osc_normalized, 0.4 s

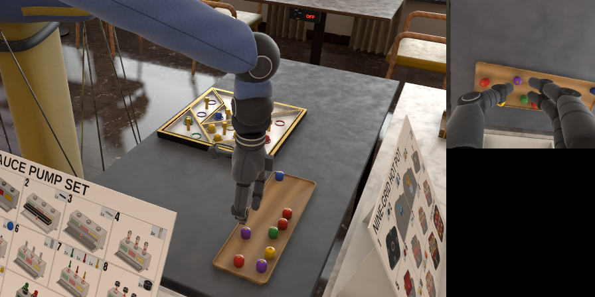R 617 -706 84, 1 6 -100, 26 96 6, 27, tips 0 -26 177, 15 24 178, -15 24 178. Base. Camera 590 -1496 737, -3 85 -53, 100 5 2

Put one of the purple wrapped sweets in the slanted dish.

[0.007, -0.036, -0.135, -0.002, -0.001, -0.009, 0.65, 0.000, 0.000, 0.000, 0.000, 0.000, 0.000, 0.000, 0.000, 0.000, 0.000, 0.000, 0.000]
